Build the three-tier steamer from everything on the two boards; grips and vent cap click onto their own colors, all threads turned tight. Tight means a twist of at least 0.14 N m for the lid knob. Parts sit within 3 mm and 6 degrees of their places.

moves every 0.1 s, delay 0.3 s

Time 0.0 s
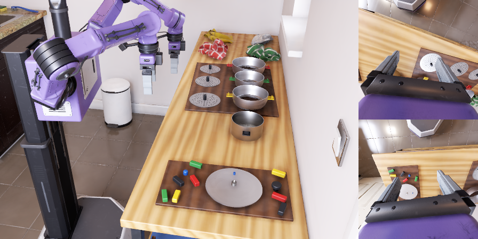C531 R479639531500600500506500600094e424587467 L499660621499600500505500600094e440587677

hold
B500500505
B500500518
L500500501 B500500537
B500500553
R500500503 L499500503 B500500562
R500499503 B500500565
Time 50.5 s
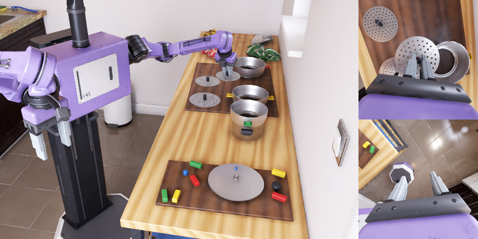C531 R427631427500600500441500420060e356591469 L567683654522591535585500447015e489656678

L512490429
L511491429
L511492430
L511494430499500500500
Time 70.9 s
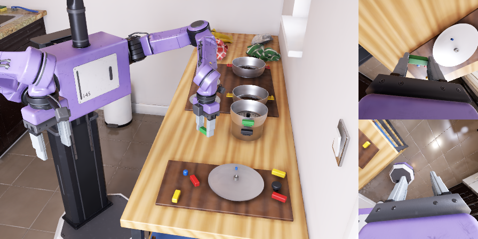C531 R427631427500600500441500420060e356591469 L531681530501600499563499423047e526615616

L541493558501481500500
L541494558500481500500
L541495559500481500500
L541496559500482500500
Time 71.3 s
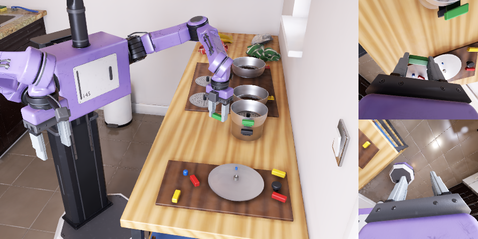C531 R427631427500600500441500420060e356591469 L545678549501600500579499439047e524617632

L540498559501484500500e490514531
L541500559501485500500e491515526
L540502558501486500500e491515523
L540505558501487500500
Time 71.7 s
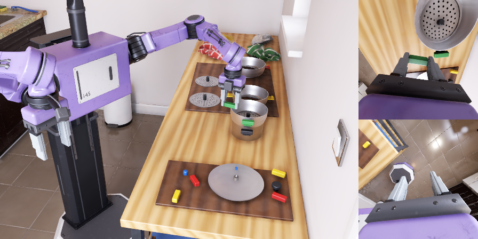C531 R427631427500600500441500420060e356591469 L557676566501600499589499455047e522619643

L538509555501488500500
L535512551501490500500
L527512539500493500500
L518511526500496499500
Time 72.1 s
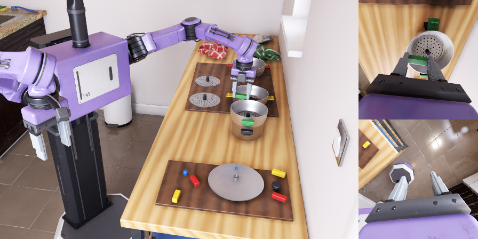C531 R427631427500600500441500420060e356591469 L573677588500600500596500472047e518625653

L510507514
L504504506
hold
hold
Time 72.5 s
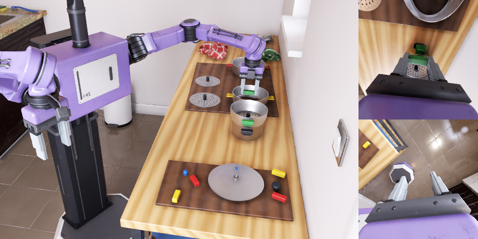C531 R427631427500600500441500420060e356591469 L582681601500600500598500480047e517627655

L500500500
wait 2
L501507501501500500500
L502513501502500500500
L502518501
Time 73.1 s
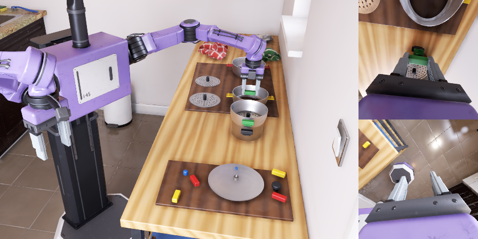C531 R427631427500600500441500420060e356591469 L583682602501600500598499480047e517627655

L502518501502499500500
L500515500
L500511500
L500505500500500500500
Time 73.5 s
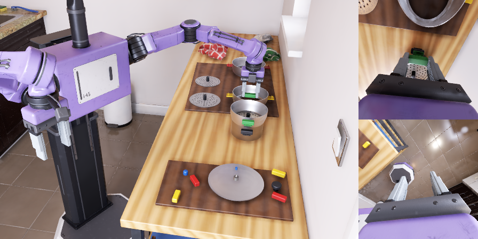C531 R427631427500600500441500420060e356591469 L583686602501600502598500480047e518627654

L500503501
hold
hold
hold
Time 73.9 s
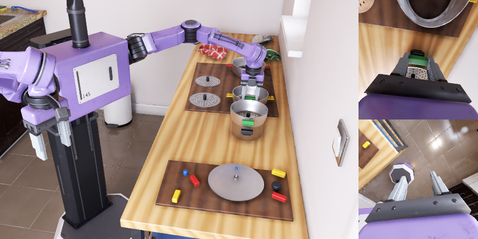C531 R427631427500600500441500420060e356591469 L583690602500600503598500481047e518628653

L500505499
L499510498
L499513498
L499513497
L499514498
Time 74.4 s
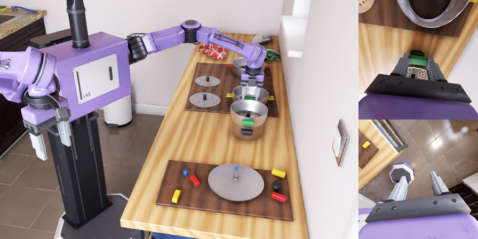C531 R427631427500600500441500420060e356591469 L583690602500600503598500481047e518628653

L500513498
L501507500
L501501500
R503500499 L501496501
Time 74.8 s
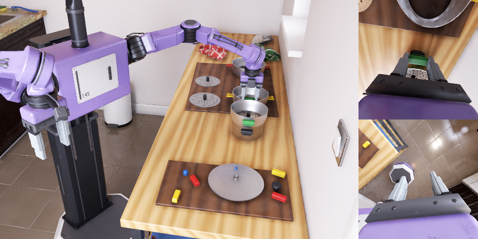C531 R426631427500600500441500420060e356591469 L583691602501600503598499481047e518628653

L501492502
hold
R499500500 L499494501
hold
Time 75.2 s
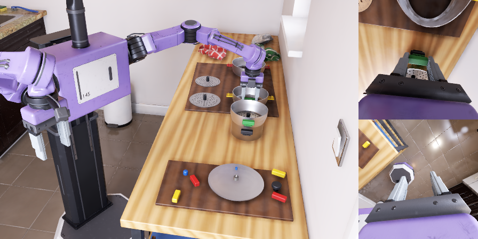C531 R427631427500600500441500420060e356592469 L583691602501600503598500481047e518628653

hold
hold
hold
hold
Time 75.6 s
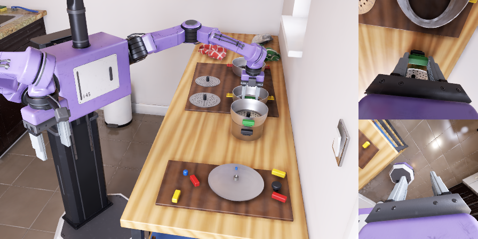C531 R427631427500600500440500420060e356591469 L583690602500600504598500481047e518628653

L500501500499500500500
L499504501
L499505501
L500504501499500500513
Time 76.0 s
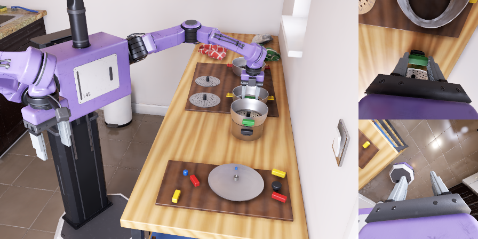C531 R427631427500600500441500420060e356591469 L583690602500600504598500481047e518628653

hold
hold
hold
L499499500
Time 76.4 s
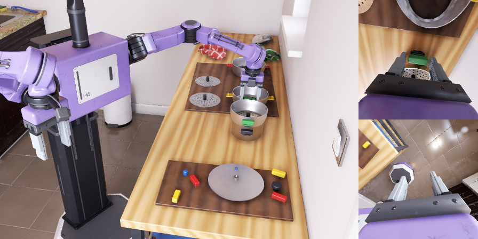C531 R427631427500600500441500420060e356591469 L583691603501600502598500481060e518628654

L499493500
L499486500
L500481500500499500500
L501482501
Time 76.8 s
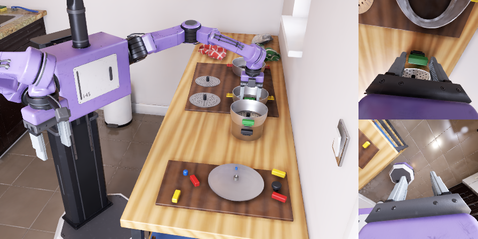C531 R427631427500600500441500420060e356591469 L583691603500600503598500481060e518628654

L502486504500497500500
L504491510500494500471
L506499525499485498500
L507507540499475497500
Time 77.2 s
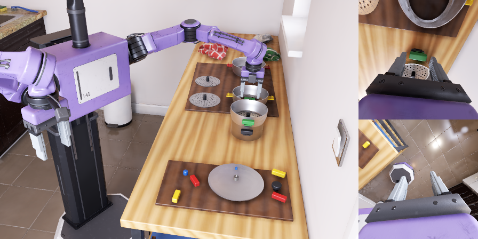C531 R427631427500600500441500420060e356591469 L583684603501600503598500482060e518627654

L501515549499466496500
L491521550499462495500
L479524543500462495500
L471525536500465496500e466531534
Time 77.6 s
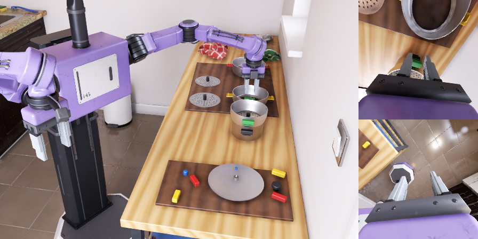C531 R427631427500600500441500420060e356591469 L585686614503600502600497507031e514630660

L471520525501474497500
L476514517501483498500
L485508508
L493504503
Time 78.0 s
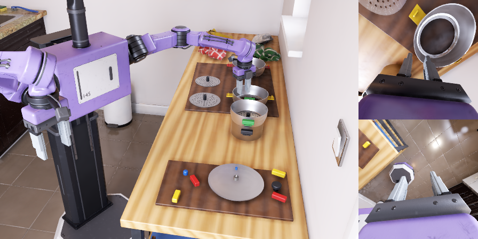C531 R427631427500600500441500420060e356591469 L579693626507600503590493543031e506639669

L498501501500499500500
L500500500
hold
hold
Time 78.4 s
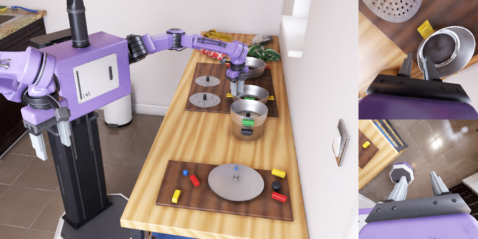C531 R427631427500600500441500420060e356591469 L574696629508600505584491553031e500643674

L500507501
L501515502
L502522502
L502525502
L502524501
L501521501
